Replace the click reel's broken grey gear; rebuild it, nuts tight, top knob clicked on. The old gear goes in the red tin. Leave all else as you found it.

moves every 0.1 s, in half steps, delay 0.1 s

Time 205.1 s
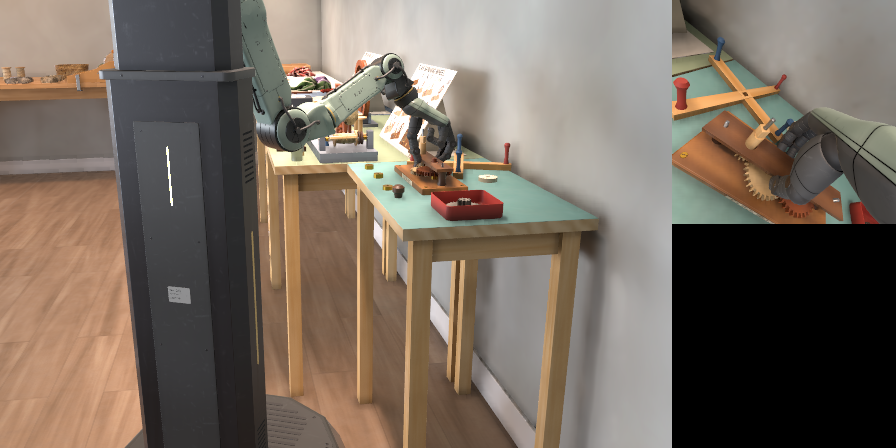C517 R566585691500600498599501515038t519528648i531585650m508585650r487552568e475555631

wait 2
Rt501516497i499492499m500492498
Rt501500500i500499500m500499500
R500498500t500499500i500501500m500501500
hold
Rt500501500i500501500m500501500
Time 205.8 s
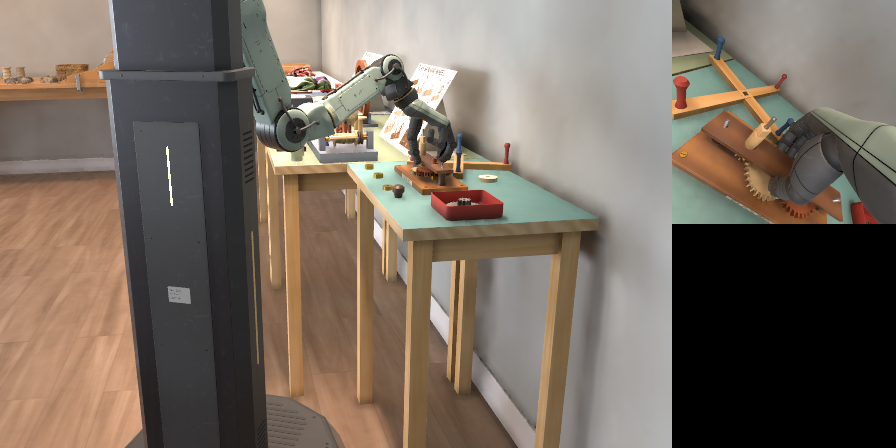C517 R566585691500600498599501515042t519525649i531586650m508587650r487552568e475555631

Rt500500499i500501500m500501500
R500494500t500496500i500505500m500505500r500500501
R500490500t500491500i500508500m500508500r500498505
R500486500t500492500m500506500r500497508
R500480500t501496500i500502500m500502500r500497508
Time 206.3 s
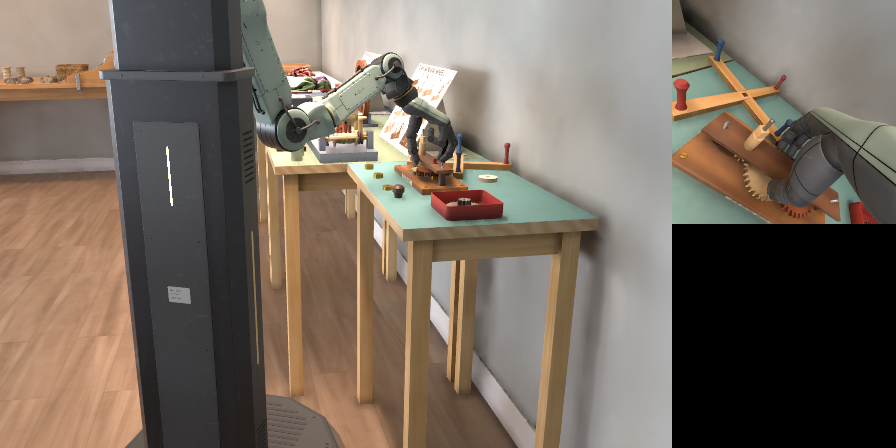C517 R566583691500600498599501515056t519518649i531594650m508594650r487549572e475555632

R500474500502500499500t501500500r500499506
R500472500r500500504
R499476498502500499500t500501500
R500480500
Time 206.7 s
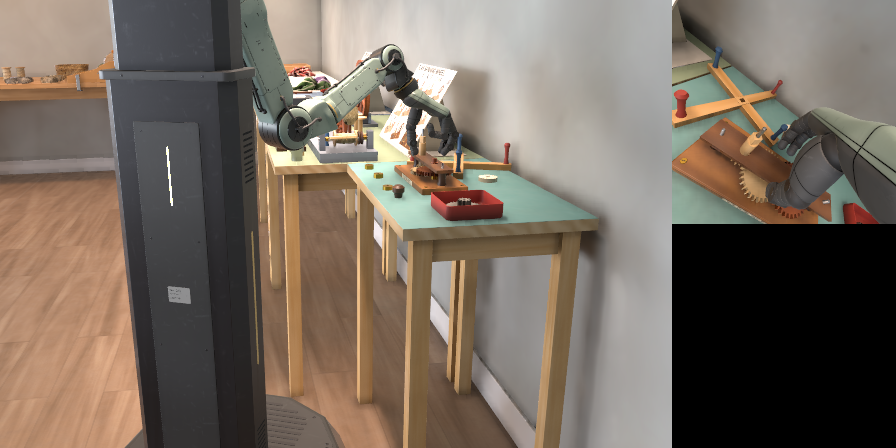C517 R566578691501600499599500515056t520518649i531593650m508594650r487548579e476555632

R500490500r500500501
R500496500
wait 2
Ri500501500
Rt500497501i499505501m499495498
Rt500487502i496515502m498476485
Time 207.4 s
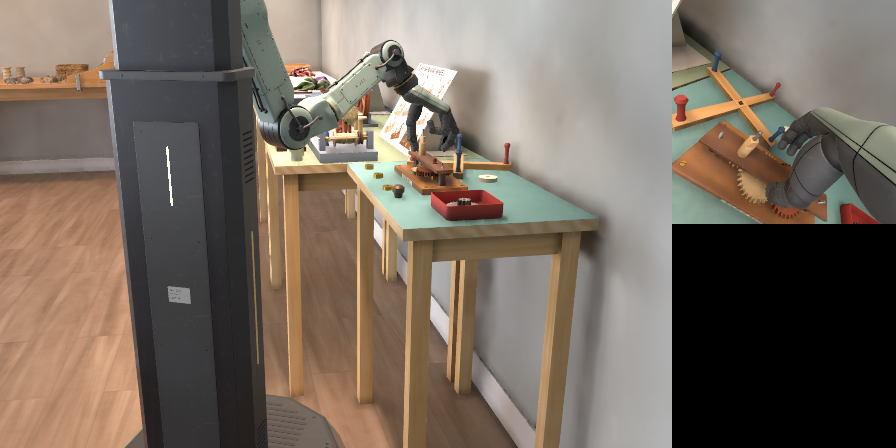C517 R566576691500600499599500515056t520518649i531593650m508594650r487548580e477555633

Rt500477501i494523501m499466466
Rt500474498i493525497m501467450
Rt500482497i492515496m502484458
Rm501494476
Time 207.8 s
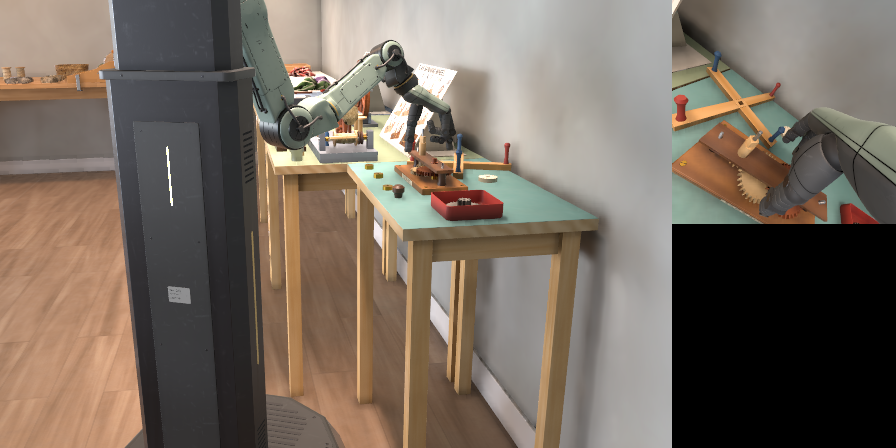C517 R566576691500600499599500515073t519496650i525619651m507558615r487548580e477555633

Rm500499491
hold
R499498502t500501500i500498500
R492490509500498500500t500505501i500495500
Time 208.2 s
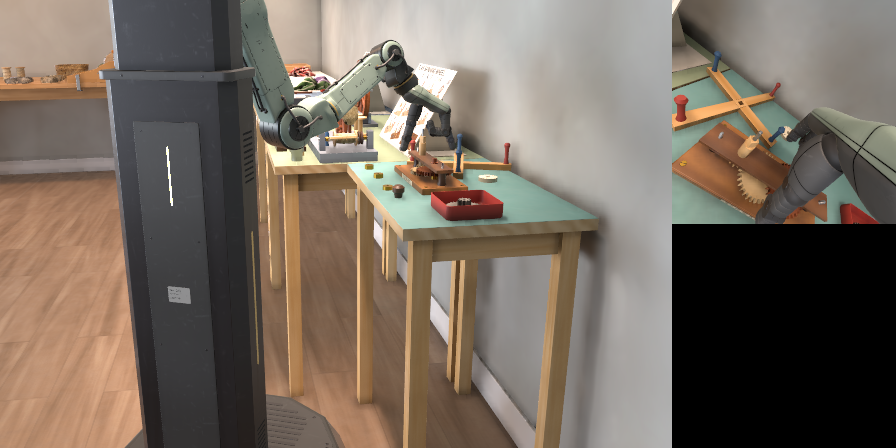C517 R566576691500600499599500515080t519487648i519621649m508552590r487548580e477555633

R485480515500494500500t500508501i500493500
R476468526500488500500t500510501i500494499
R468460534501486502500t500510500
R466460535501486502500t500511500i500495499
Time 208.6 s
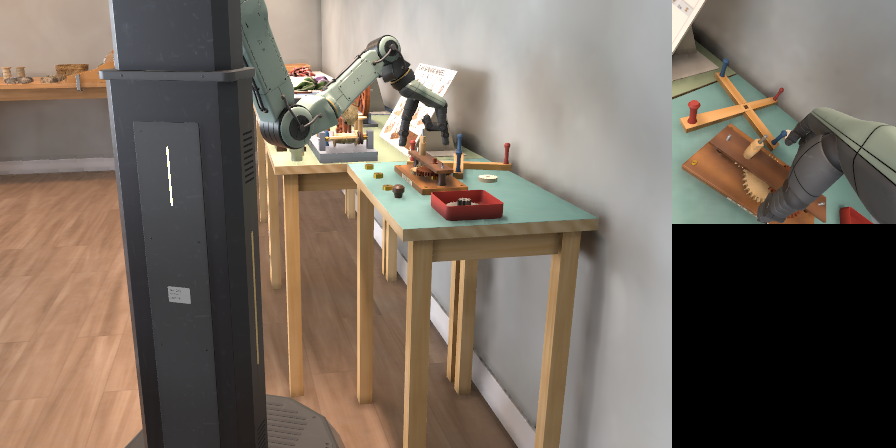C517 R563572694501600499598500520067t519496649i519611651m508552590r487548580e477554634

R470468532500488500500t500511500i500493500
R470478532500488500500t500509498i500491496
R466490535501486502500t500510492i500490490
R460512543501482502500t501511485i501490485
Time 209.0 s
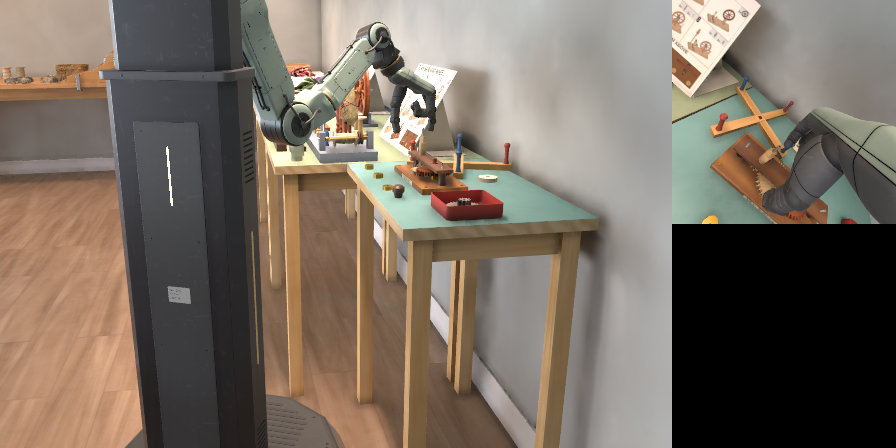C517 R555565703501600499595500531046t520511648i520600648m508552590r487548580e476553638

R454534549500480500500t502510482i500497497
R449550554500478500500t502507487i499505507
R445556555501476502500t501507494
R445558555502476501500i501495496m500500499
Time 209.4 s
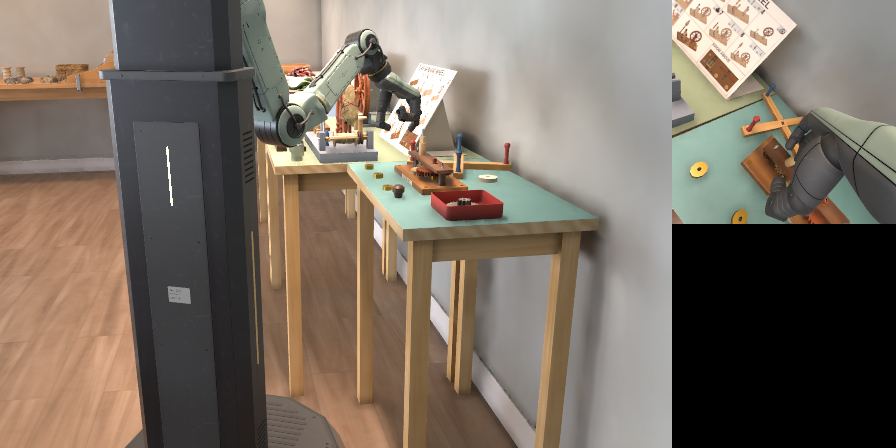C517 R545573714500600499589500545033t522523629i519599645m508552590r487548580e471555638

R449558554502478499500t501509498i503484491m500500497r500500497
R455552546502482499500t500498500i500499496m499500500r500500501
R464540540502484499500t500497500i500503495m500500501r500500501
R474528526502488501500t500496501i501501491
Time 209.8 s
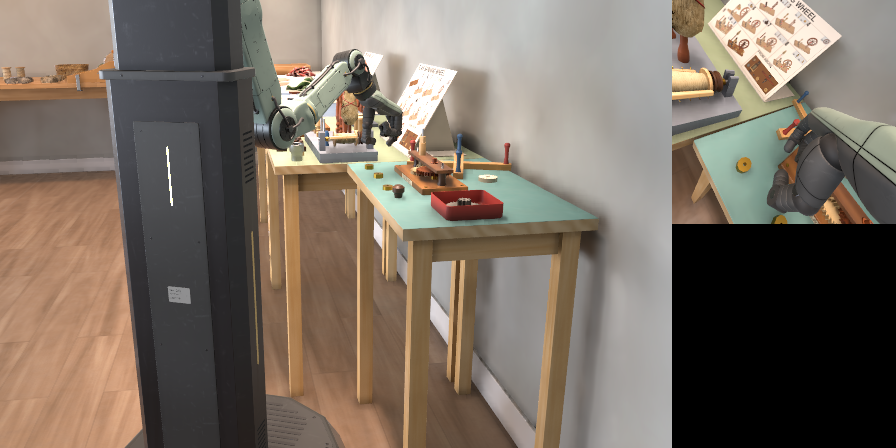C517 R534584725501600499581500559025t522528628i520591640m507552589r487548579e466556637

R485516515501494502500i502493491
R492508507t500502500i501496495
R497504505502498499500t500503500i501497499
R499502502i500497499
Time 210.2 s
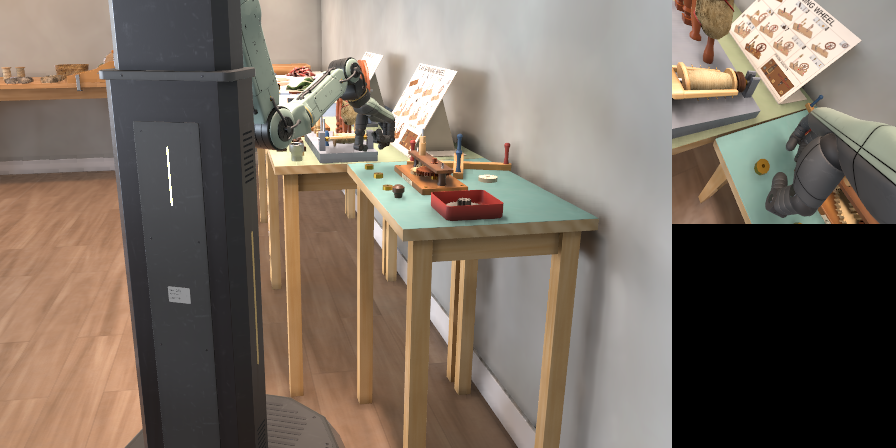C517 R531588729500600499578501562024t522527629i522587630m508552590r487548580e466556637

Rt501508498i502491497m500500497r500500497
Rt500501500i500498500m499500500r500500499
Rt500503499i500496499m500500499r500500499
Rt499496501i499503502m500500502r500500502
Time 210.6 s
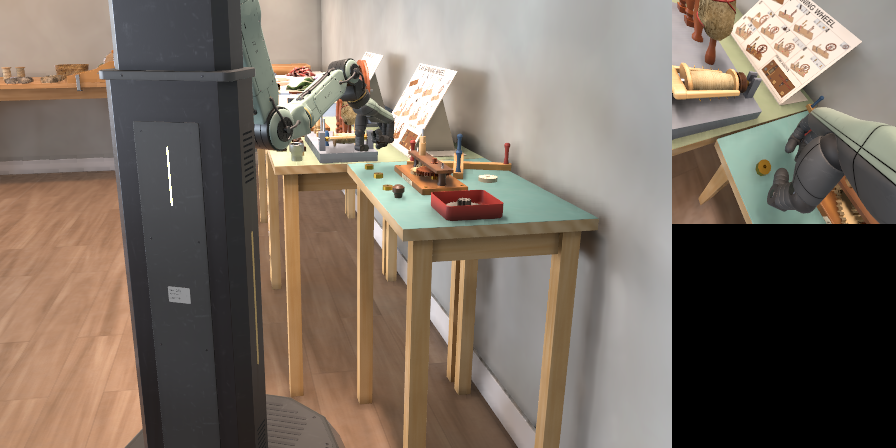C517 R531588729500600500578500563015t523532628i523581628m508552588r487548578e466556637

hold
R500502500t500497501m500500501r500500501
R499510502
R495520506
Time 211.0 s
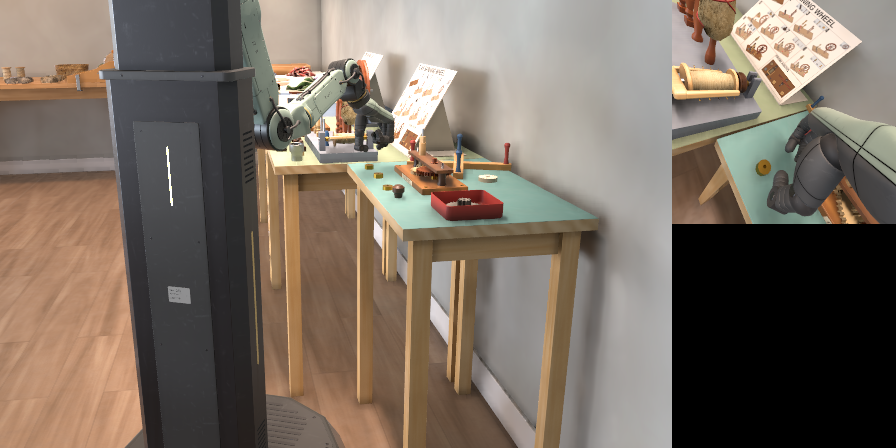C517 R531588729500600500578500563020t522529629i523584630m508552590r487548580e466556637

R492532509
R490542509
R494542508500500500500
R497538505
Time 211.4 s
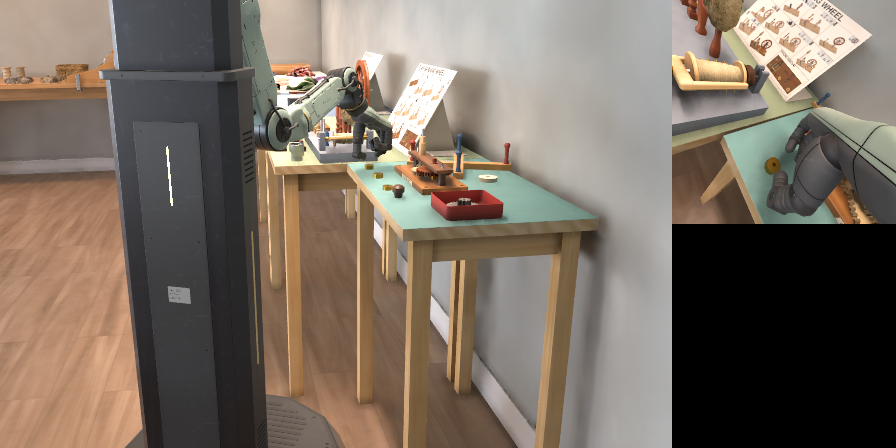C517 R529595730500600500578500563021t522528629i523584630m508552590r487548580e465556637

R499528502
R500520500
hold
R500502500
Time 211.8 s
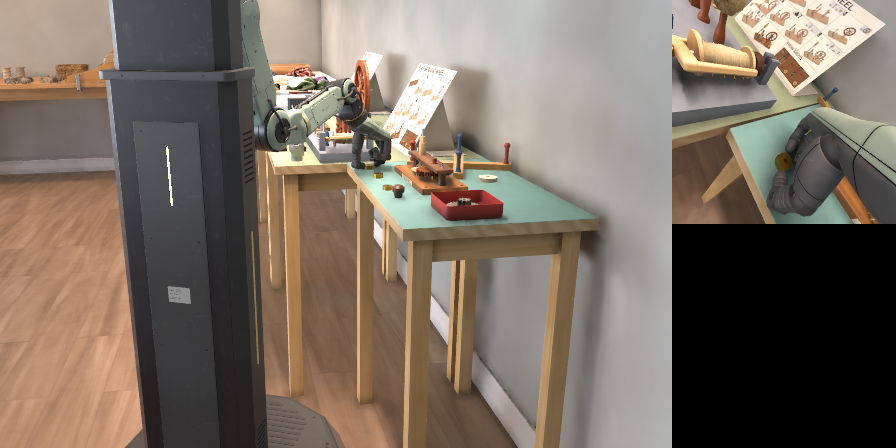C517 R529602731500600500578500563020t522528629i523584630m508552590r487548580e464557636

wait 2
Rt500504500i500497501
Rt500505500i501495501
hold
Rt500503500i501495500
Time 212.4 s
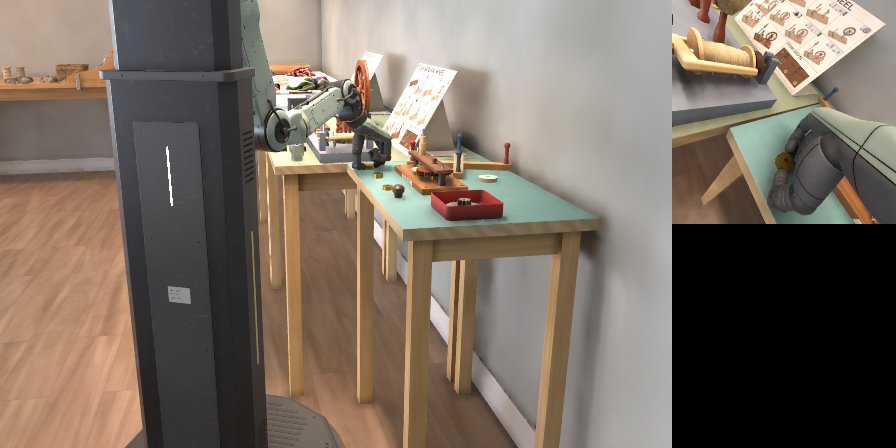C517 R529602731500600500578500563016t522531629i523581631m508552590r487548580e464557636

Ri500495500
Ri500495500
Rt500498499i500499499
Rt500501498i500498498m500500497r500500497
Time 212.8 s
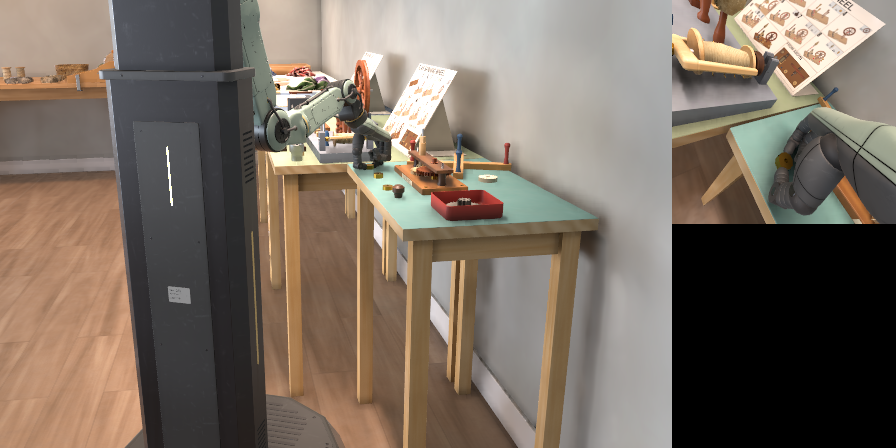C517 R529602731500600500578500563012t522533629i523576631m508552590r487548580e464557636

Rt500503498i500497498m500499496r500500496
Rt500504499
R500500500i500496500m500500496r500500496
Rm500500496
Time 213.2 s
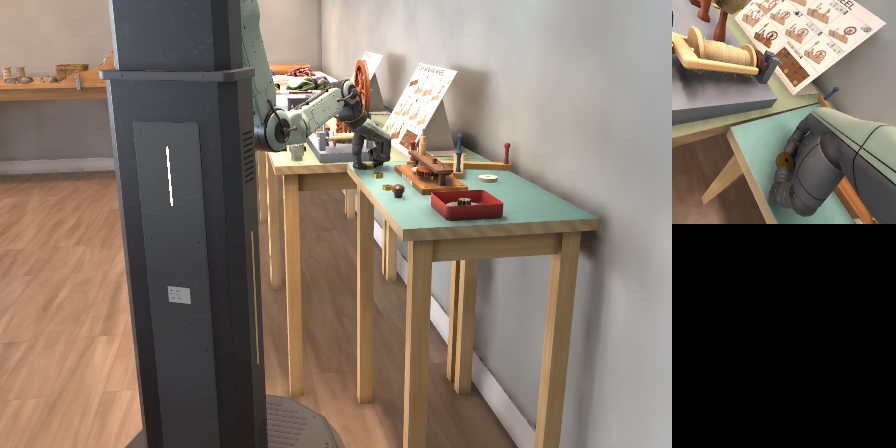C517 R529602731500600500578500563010t522534628i524576630m508552585r487548575e464557636

Rm500500496r500500497
Ri501496499m500500496r500501497
hold
R500500500t500502499m500500496r500501497
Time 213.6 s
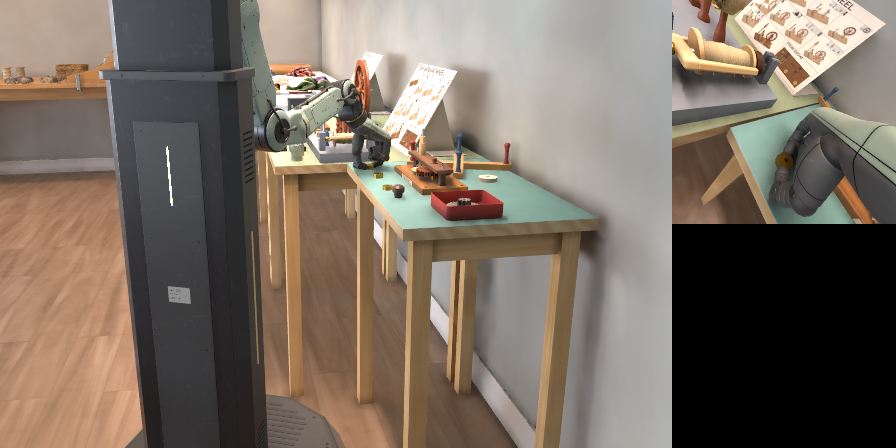C517 R529602731500600500578500563010t522535628i524576630m508552580r487549572e464557636

R500498500
R500496500m500501497r500501497
R500492500
R502484499
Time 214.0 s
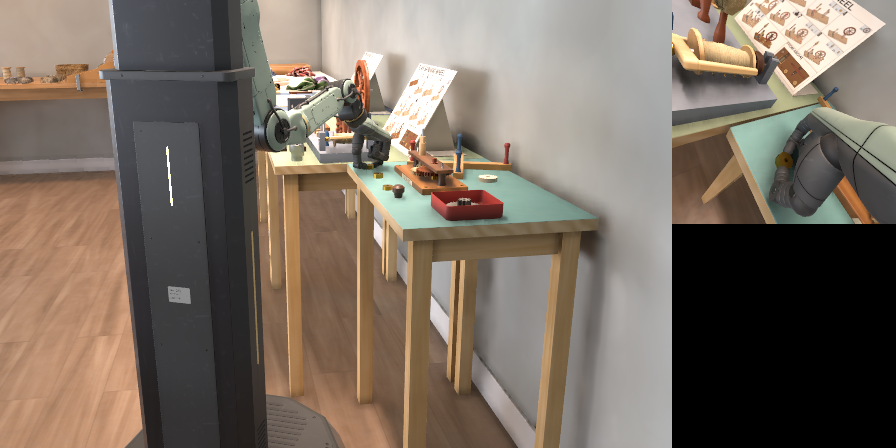C517 R529601731500600500578500563010t522535628i524576631m508552577r487550569e464557636

R508476498500498500500i500495498m500501499r500501499
R521470492500494500500
R539466484500492500500
R555464480500488500500
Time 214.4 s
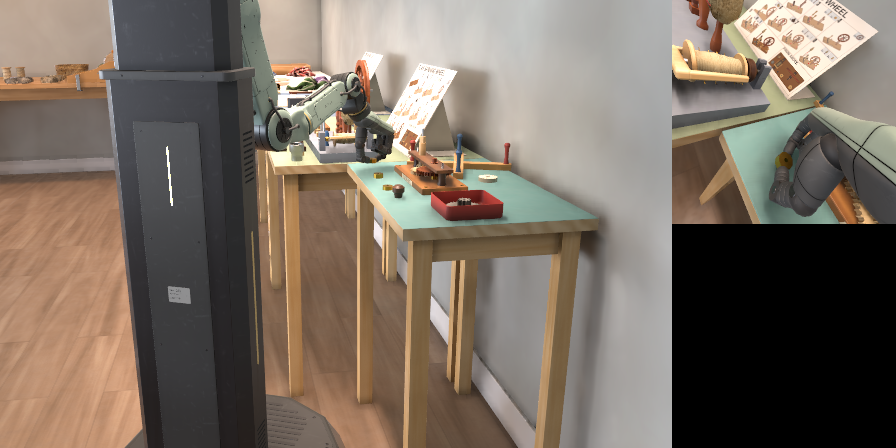C517 R534595729500600500575500566011t522535629i523576631m508554576r486551567e466556637

R566464475498486501500
R569460474500486500500
R569460474500484500500
R567462472500484500500
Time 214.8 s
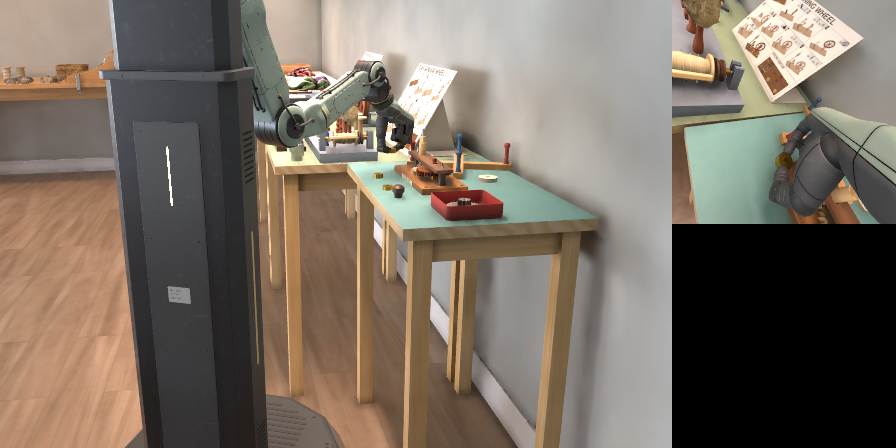C517 R548586724500600499567500574011t522535629i523576631m508554576r486551567e475553638

R563464473500486500500
R556470478500488500500
R545482483500490500500
R530496487
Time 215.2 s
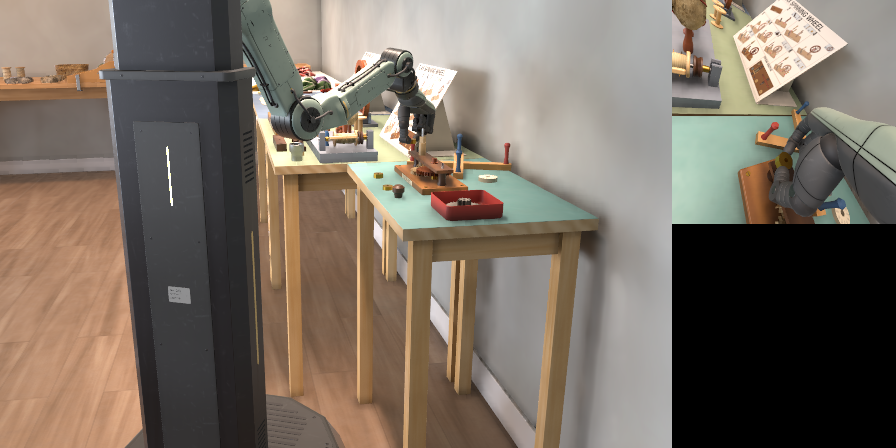C517 R560580719500600500560500580011t522535629i523576631m508554576r486551567e482551639

R513506494500498500500
R504510499
R500508500
hold
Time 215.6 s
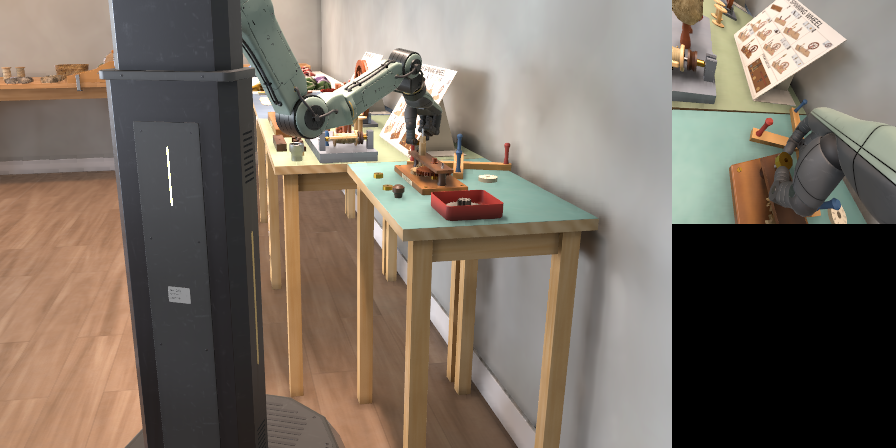C517 R563582718500600500559501581011t522535629i523576631m508554576r486551567e485549639

hold
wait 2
R501504502503498497500
R501506502505498494500
R500508500
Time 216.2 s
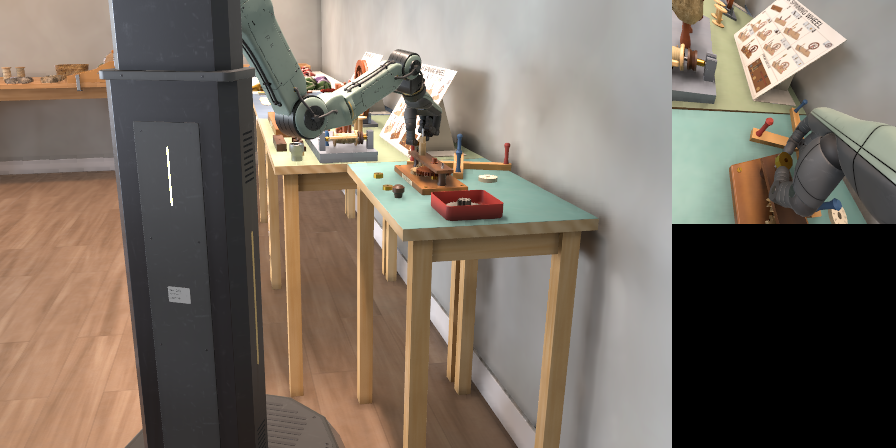C517 R563582718501600501558499581011t522535629i523576631m508554576r486551567e485550639

R500506500
R500506500
R500506500
hold
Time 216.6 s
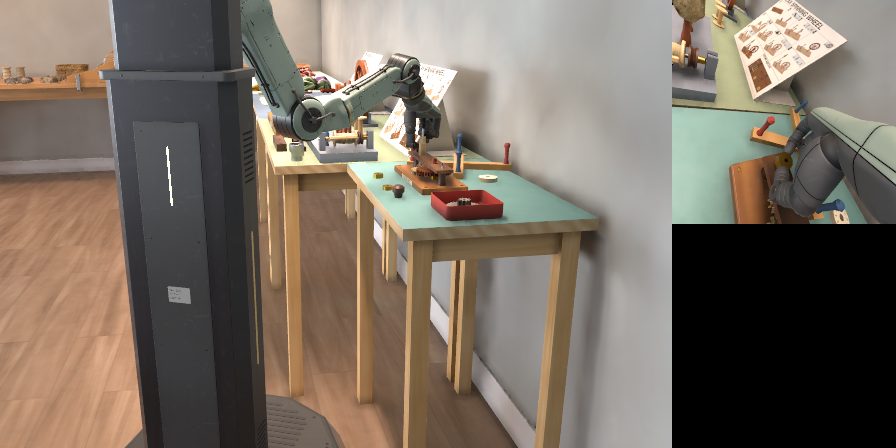C517 R563584718502600502558497581011t522535629i523576631m508554576r486551567e484551638

hold
hold
R500504500
R500508500
R500508500
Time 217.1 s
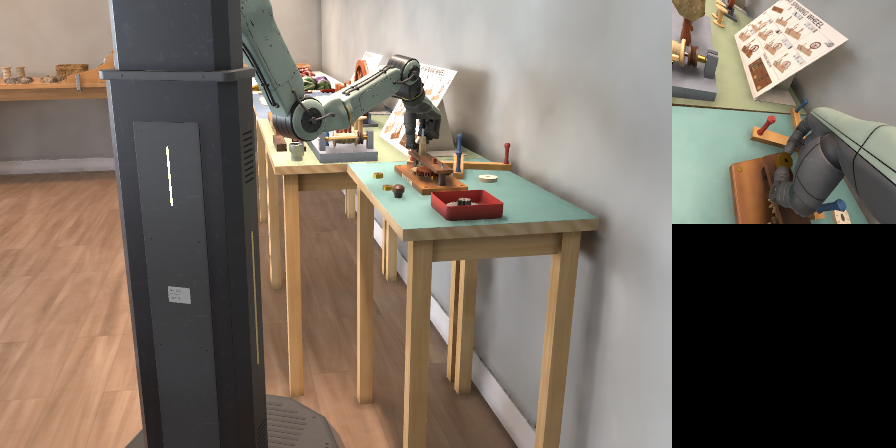C517 R563585718502600502558497581011t522535629i523576631m508554576r486551567e484551638

R500506500
hold
hold
Ri501496498
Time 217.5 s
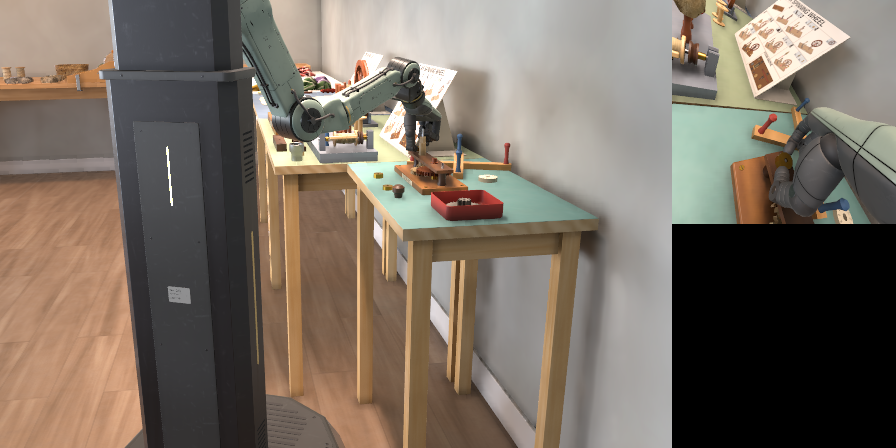C517 R563586718502600502558497581013t523534629i523577631m508554576r486551567e483551637

Rt500501500i500499500
Rt500499500i500501500
hold
R501500502t500499500i500501500
Rt500499500i500501500
Rt500496500i500503500
Rt500493502i499506500m500499504r500499503
Rt500494500m500499507r500497507
Rt500498499m500500507r500497508
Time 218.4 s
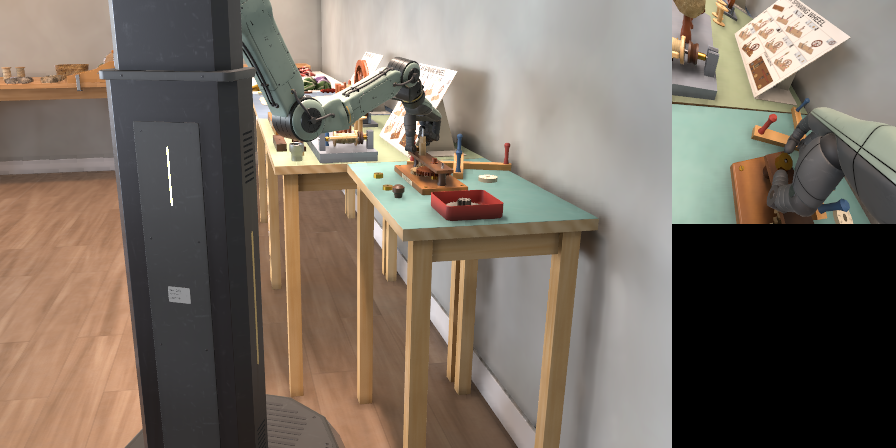C517 R563586718502600502558497581021t522527630i523583631m508553579r487550570e483551638

R499496498t500501499m500500507r500498507
R498484499m500500507r500500505
R495470497t500501500r500500504
R490454493500502500500m500500503
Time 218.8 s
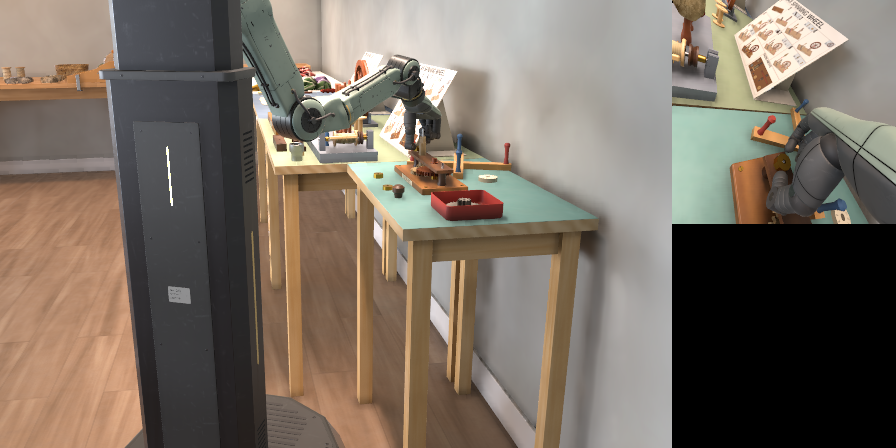C517 R563584718502600502558497581021t522528629i522584631m508553587r487548578e483551638

R482446489500504500500
R477456486499506502500m500500501
R474470482499506502500
R464484475498508501500
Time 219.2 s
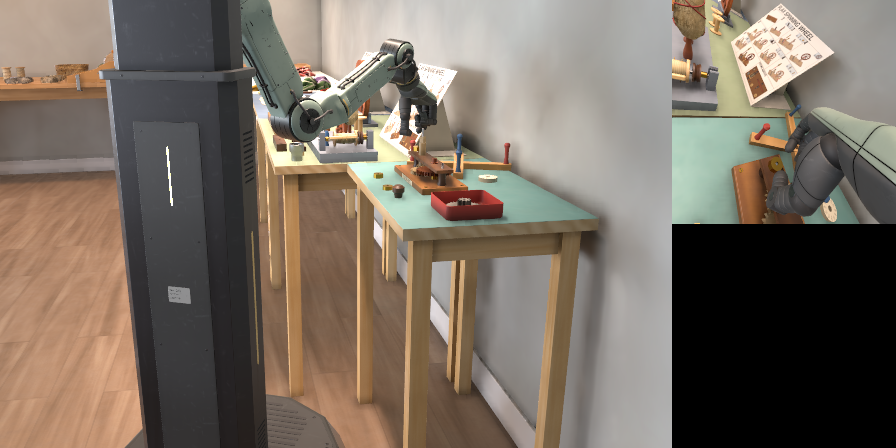C517 R558573715502600502561497579021t522528629i522584631m508553589r487548579e482552637

R453496468499510502500
R451508466499510502500
R456518471499510502500
R459534472499510502500
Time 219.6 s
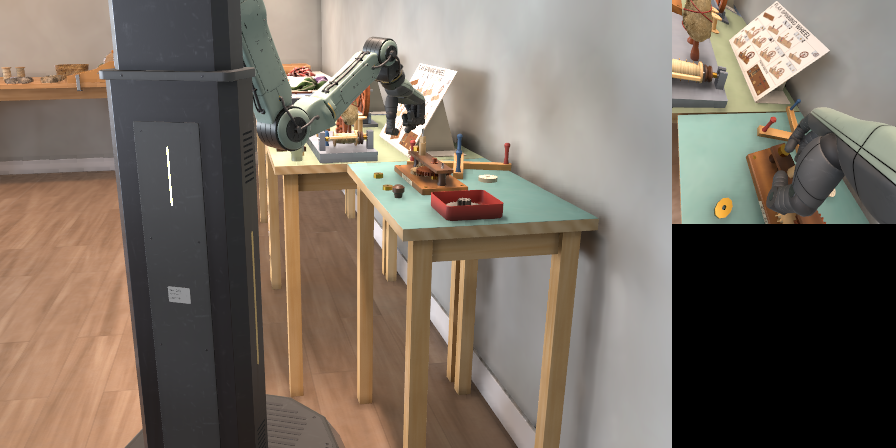C517 R548574708501600501567498574021t522528629i522584631m508553590r487548580e473556631

R459548472499510502500
R459552472498510501500
R461548474498508501500
R472534481500506500500
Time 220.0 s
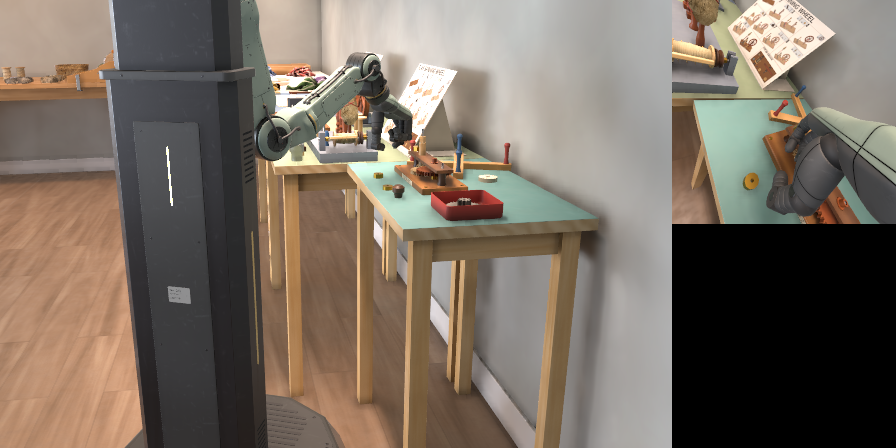C517 R540583702501600500572499569021t522528629i522584631m508553590r487548580e464559625

R482522489
R492512494
R497504497499502502500
R498502499
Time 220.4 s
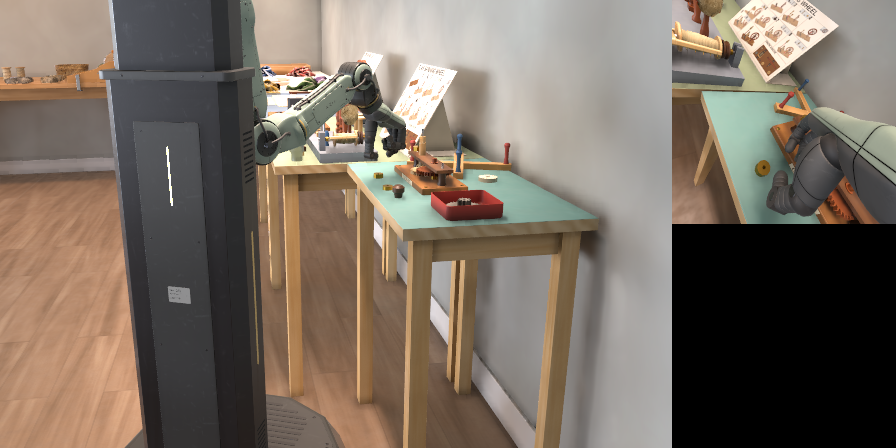C517 R536588700500600500574499568021t522528629i522584631m508553590r487548580e459561620

R498502501500500500500
R500500500
hold
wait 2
R497510503
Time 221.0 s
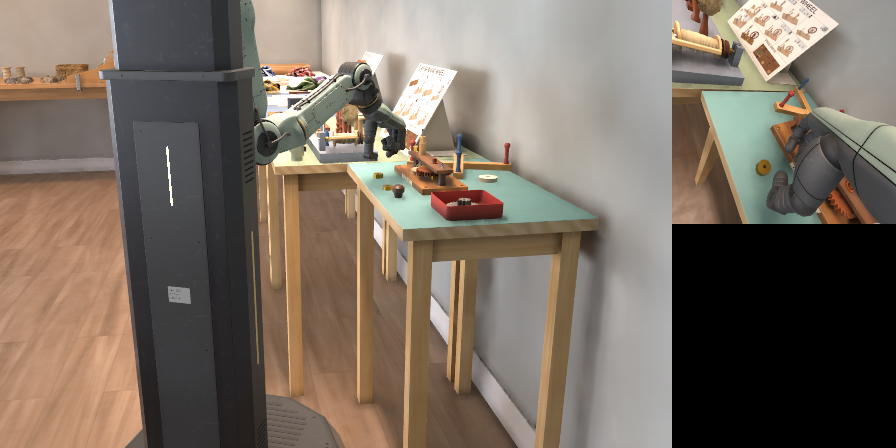C517 R536588700500600500574500567021t522528629i522584631m508553590r487548580e459561620

R495522506
R492534509
R490542509
R492544507
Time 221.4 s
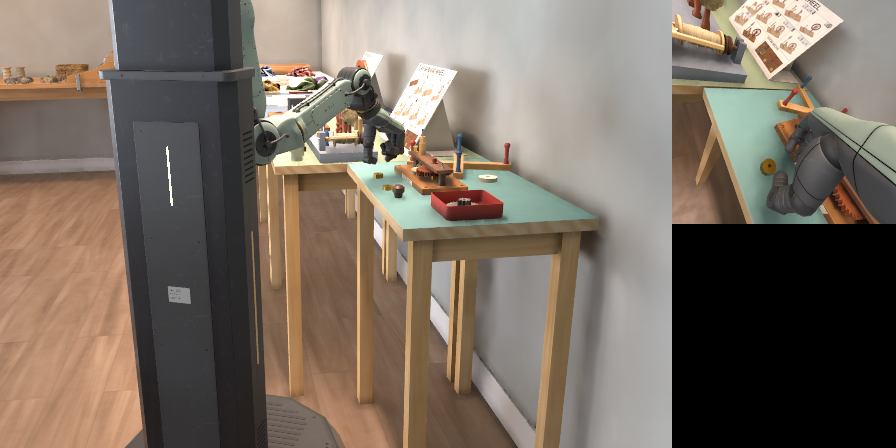C517 R535593701500600500574500567021t522528629i522584631m508553590r487548580e457561619

R497538503
R499528502
R500520500
R500510500
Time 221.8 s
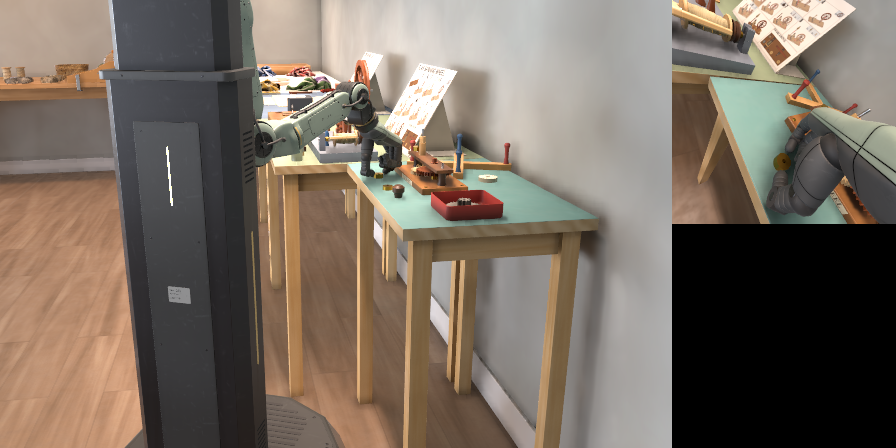C517 R534601702500600500574500567021t522528629i522584631m508553590r487548580e456561618

hold
Ri500501500
hold
Rt500502500i500498500
Rt500505500i501495500
hold
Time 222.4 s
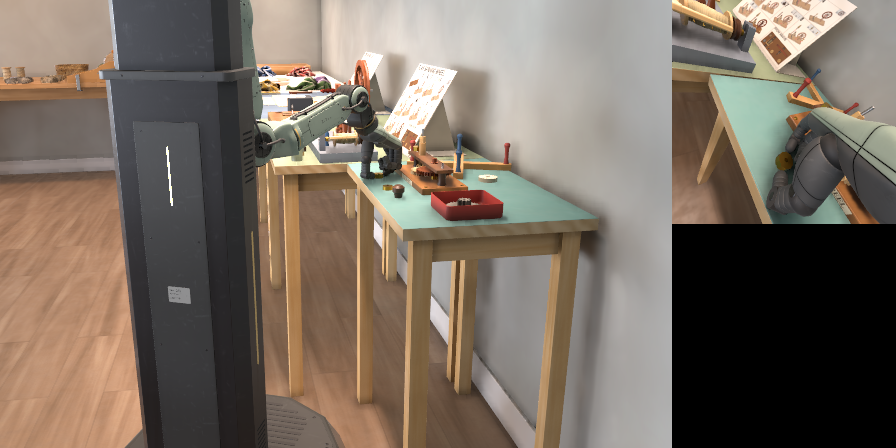C517 R534602702500600500574500567019t522529629i523583630m508553590r487548580e456561618

Ri501495500
Rt500502500i500496501
Ri500496501
Rt500499500i499500500
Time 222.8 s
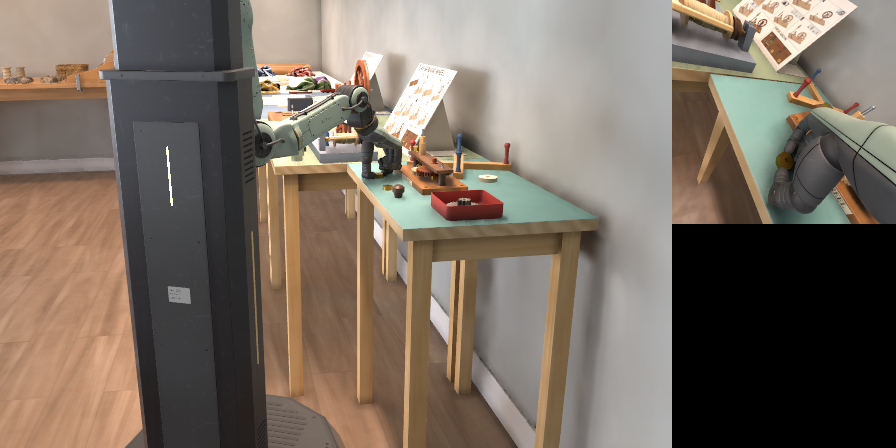C517 R534602702500600500574500567012t522533629i524577630m508553590r487548580e456561618

Rt500500499i500499499m500500499r500500499
Rt500503498i500497498m500500496r500500497
Rr500500496
Rt500503499i500496499m500500496
Rm500500496r500500496
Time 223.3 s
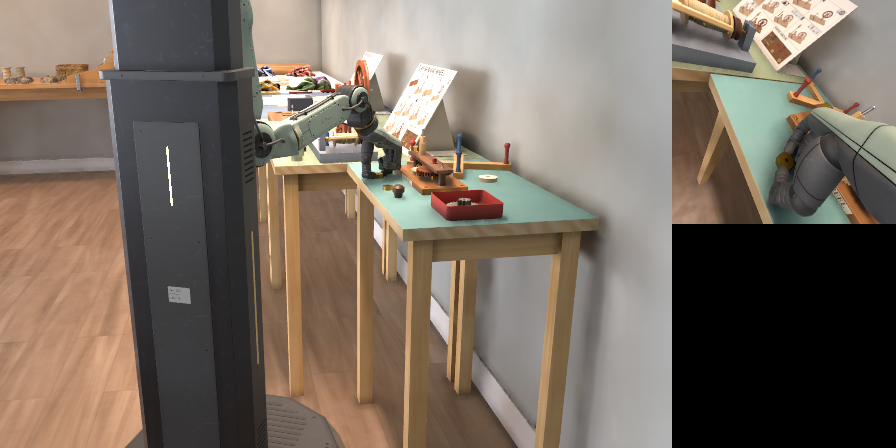C517 R534602702500600500574500567011t522534628i524577629m508553586r487548577e456561618

Ri501495499m500500496
Rt500503499m500500496r500500497
Rm500500496r500501497
hold
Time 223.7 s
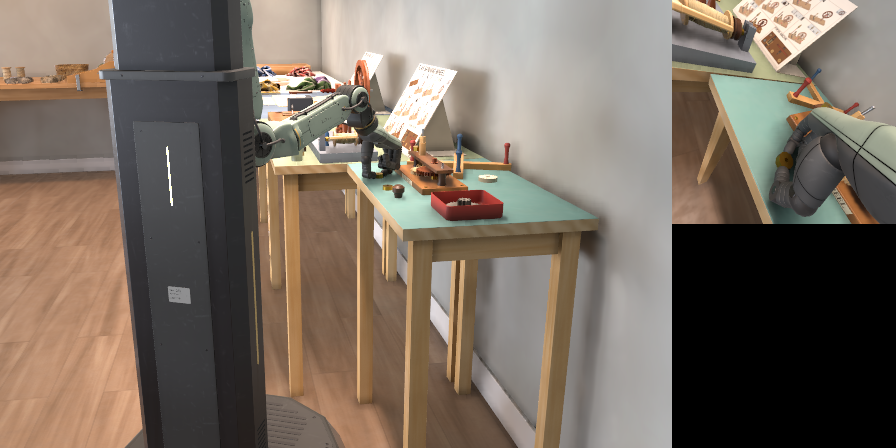C517 R534602702500600500574500567011t522535628i524576630m508553581r487548573e456561618

R500498500m500500497r500501497
R500496500
R500492500m500501497r500501498
R500488500
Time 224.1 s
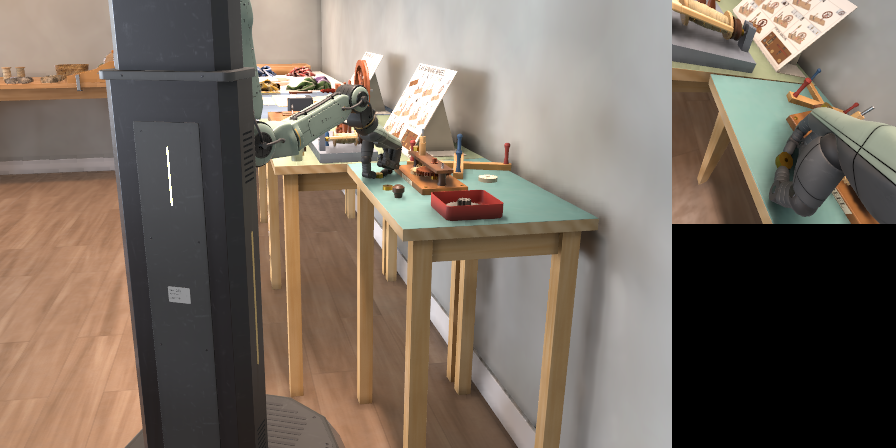C517 R534601702500600500574500567010t522535628i524576630m508553577r487549569e456561618

R505480496500502500500
R511472488500506500500t500502499r500502499
R524466474500512500500
R538464458498516501500
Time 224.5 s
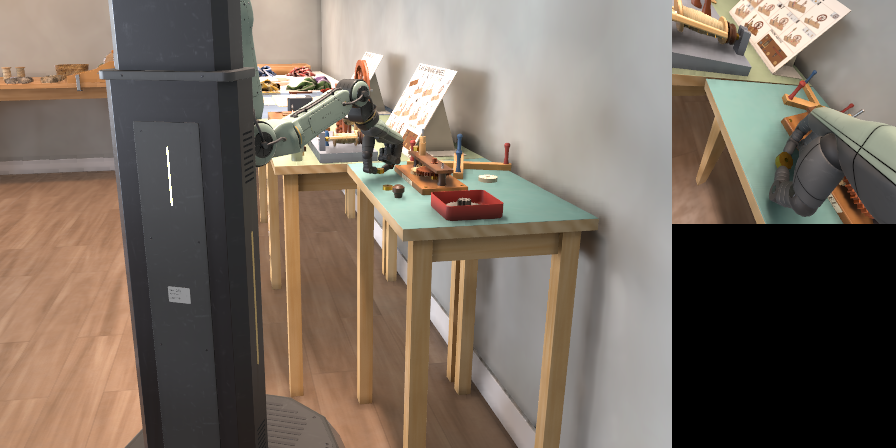C517 R535597701500600500575500566011t522535628i524576630m508554576r487551568e457561618

R548460449498520501500
R552458443500522500500
R554462441500524500500
R552464441498524501500
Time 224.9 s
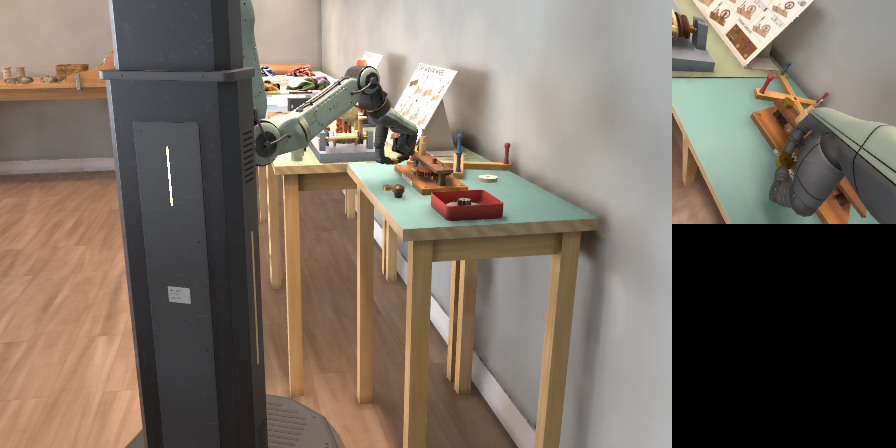C517 R545589690500600500584500554011t523535628i524576630m508554576r487552567e460561618

R548468444498522499500
R548474449498520499500
R541482455498518501500
R540488457500518500500
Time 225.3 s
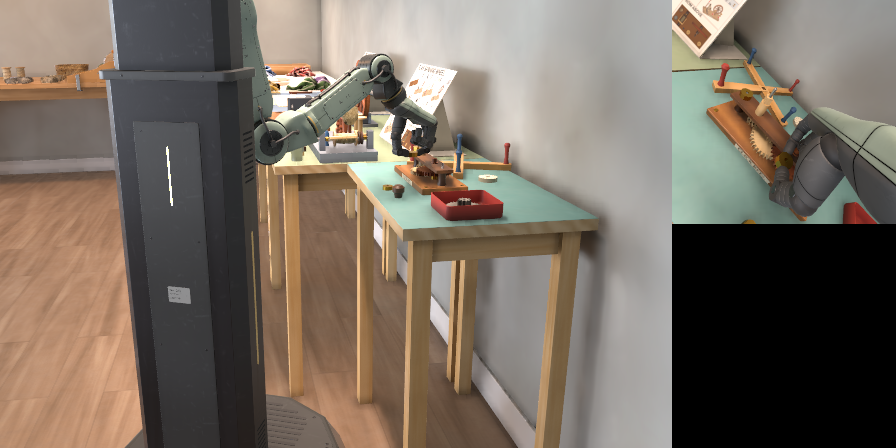C517 R557581677500600500593500537011t523535628i524576630m508554576r487552567e465560619

R546490449499520498500
R550492444498522499500
R546496449498522501500
R536502460500516500500
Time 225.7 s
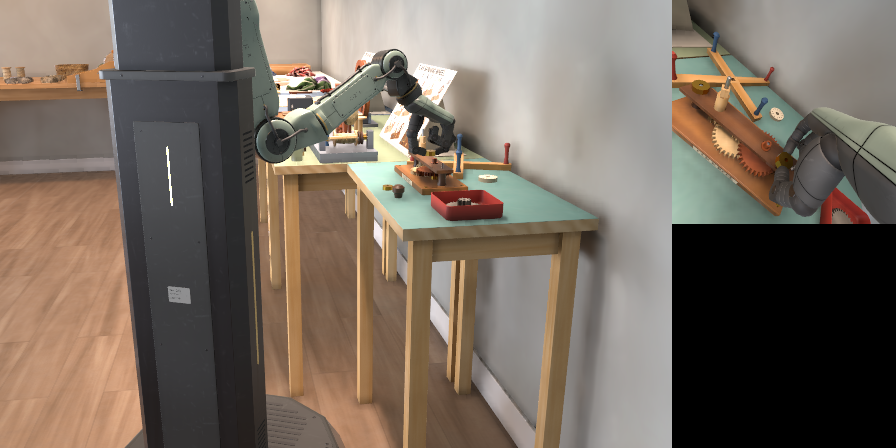C517 R567579665500600500597500522011t523535628i524576630m508554576r487552567e470559619

R521510477499510498500
R508512491
R501510498
hold
